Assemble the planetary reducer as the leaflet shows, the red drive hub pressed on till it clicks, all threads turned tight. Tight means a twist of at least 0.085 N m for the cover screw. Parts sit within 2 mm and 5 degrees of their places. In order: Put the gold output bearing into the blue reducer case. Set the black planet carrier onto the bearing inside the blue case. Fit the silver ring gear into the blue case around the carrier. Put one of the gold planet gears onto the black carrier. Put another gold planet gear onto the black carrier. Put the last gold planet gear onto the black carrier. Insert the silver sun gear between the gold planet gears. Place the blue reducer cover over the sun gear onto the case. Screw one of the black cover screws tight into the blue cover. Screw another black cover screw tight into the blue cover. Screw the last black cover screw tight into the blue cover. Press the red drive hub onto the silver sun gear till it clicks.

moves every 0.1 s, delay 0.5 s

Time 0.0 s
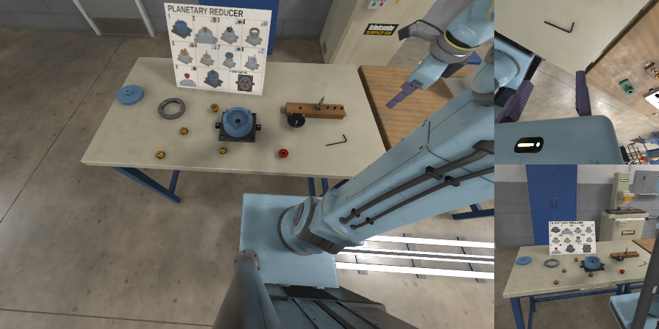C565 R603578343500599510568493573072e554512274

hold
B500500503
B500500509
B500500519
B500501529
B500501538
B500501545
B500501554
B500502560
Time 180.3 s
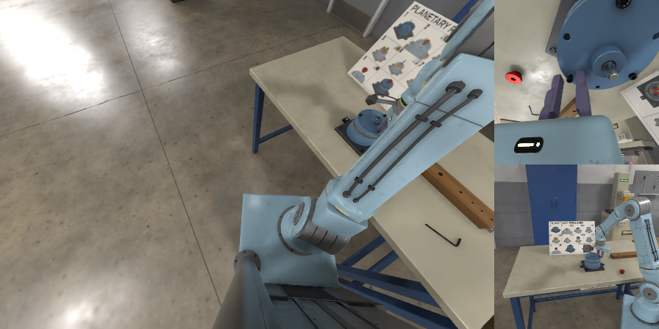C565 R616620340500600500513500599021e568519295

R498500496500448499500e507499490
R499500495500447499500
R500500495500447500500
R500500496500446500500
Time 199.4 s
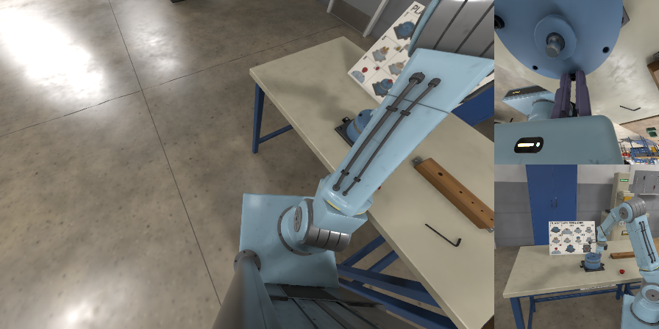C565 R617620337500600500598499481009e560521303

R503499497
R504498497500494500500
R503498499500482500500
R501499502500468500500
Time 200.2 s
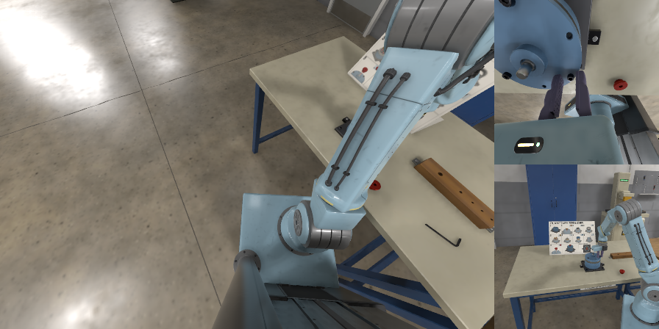C565 R618619336500600500569500428021e556523307

R498499504500442499500
R498500504500443499500
R497500504500443500500
R496500503500444500500
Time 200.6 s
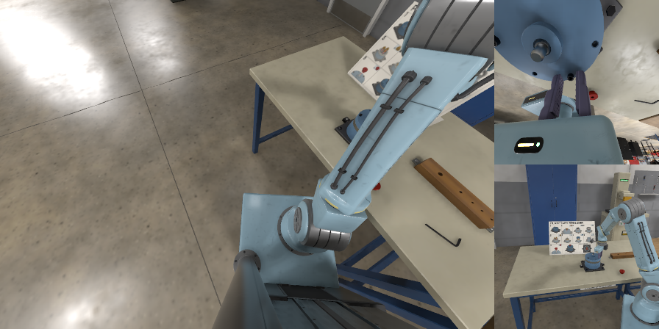C565 R618619337501600500599499483021e560521303

R495500501500445499500
R495500501500445499500
R496500500500445500500
R496500499500445500500
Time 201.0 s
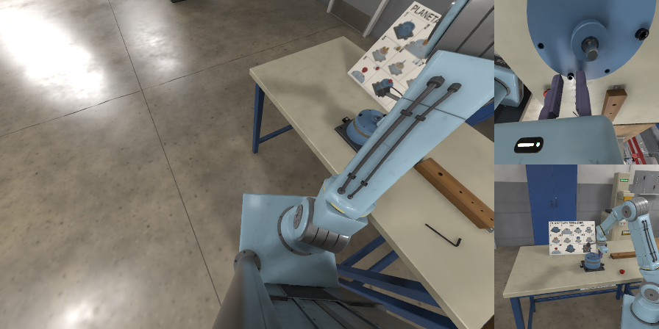C565 R618619339501600500569500573021e565520298

R496500498500446499500
R496500497500447499500
R497500497500447500500
R498500496500447500500
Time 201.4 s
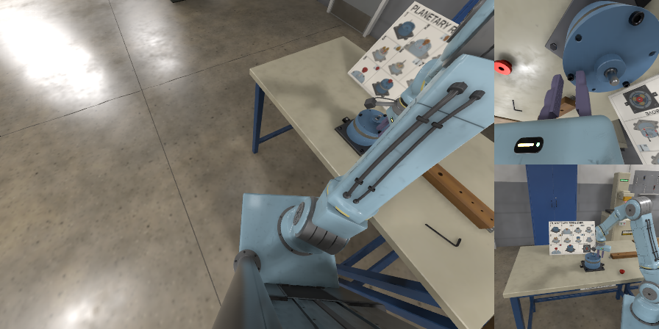C565 R616619340500600500492500600021e568519294

R498500495500447499500
R499500495500448499500
R500499496500448499500
R502499496500447500500
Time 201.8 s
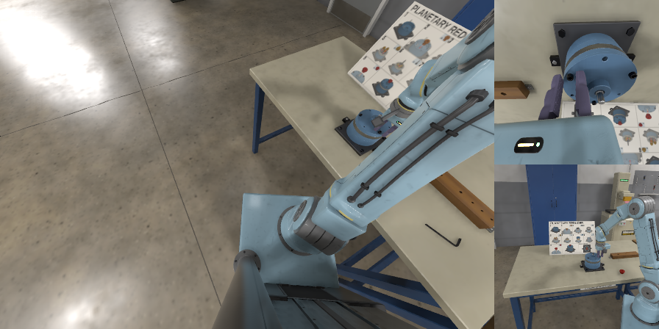C565 R614619339500600500421500562021e570518291

R502500496500447500500
R503501497500447500500e509500492
R503500497500448499500
R505500497500447499500
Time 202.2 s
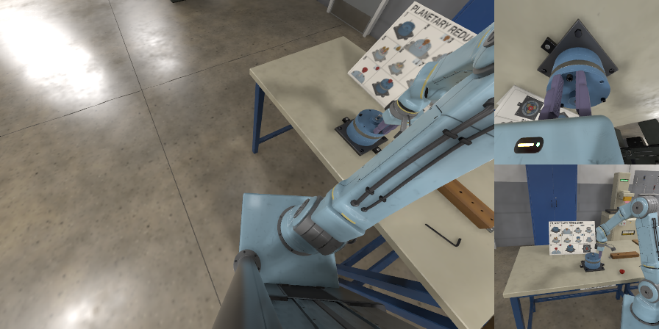C565 R613619337500600500401500487021e571518287

R504501499500448500500
R503502502500457500500
R502502504500468500479
R501502504500482500500
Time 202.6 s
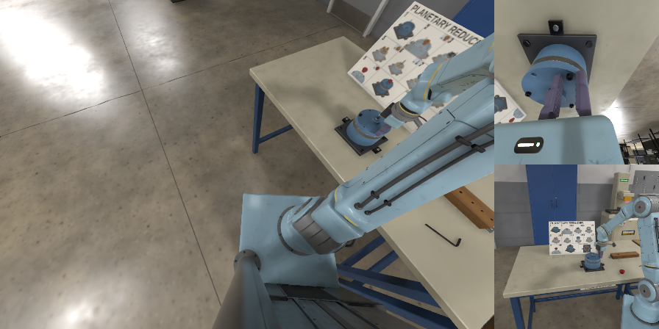C565 R614619336500600500433499426021e574518285

R501501502500493500500
R500500500500499500500
hold
hold
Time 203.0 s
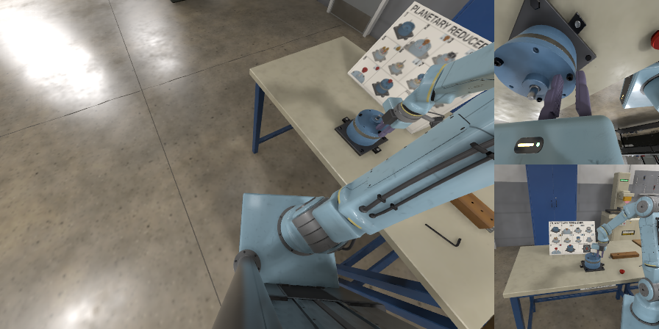C565 R616620336500600500501500400021e577518283

hold
hold
R500500499500512500500
R499500499500526500500
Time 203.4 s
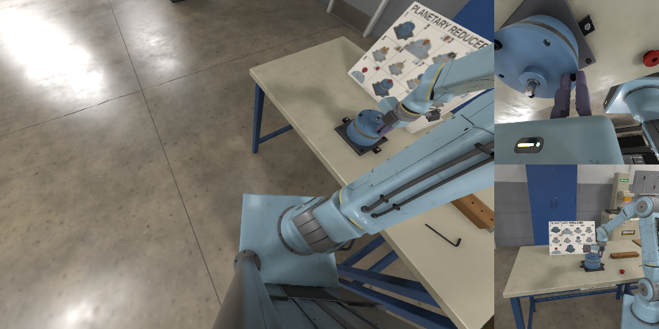C565 R616620337500600500518500402009e579519283

R499500500500539500500
R498500500500549500500
R498500500500553500500
R499500500500553501500
R499500501500553501500
